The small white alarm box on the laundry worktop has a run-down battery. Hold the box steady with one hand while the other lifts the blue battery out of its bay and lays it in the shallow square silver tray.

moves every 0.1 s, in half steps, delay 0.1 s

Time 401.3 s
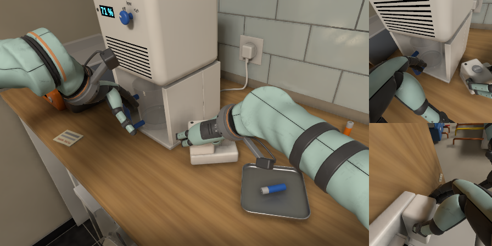C535 R504588361499572570400501497049t513507605i517569605m503570605e553559265 L470568354552585495516485403080t513522597i518399597m503399599e377535340

R567496566503534500500e494478534
R565494565501534499500
R564494566501532499500
R564494569500532500500
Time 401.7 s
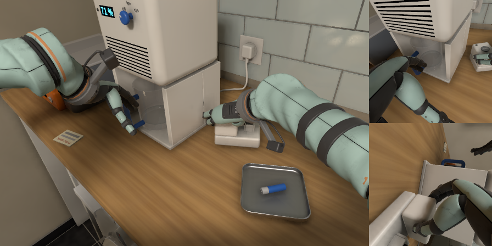C535 R520588377515571568402501522049t513507605i517569605m503570605e552554273 L470568354552585495516485403080t513522597i518399597m503399599e377535340

R561494572500530500500
R557494573501524499500
R552494577501520499500
R548494582501516499500
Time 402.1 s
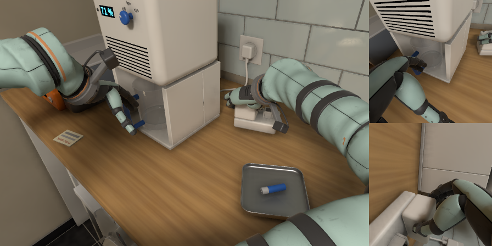C535 R536588395530572562410501543049t513507605i517569605m503570605e546548289 L470568354552585495516485403080t513522597i518399597m503399599e377535340

R542494581503512497500
R534494576503508497500
R523494556503504500500t500522497
R513494534503502500500
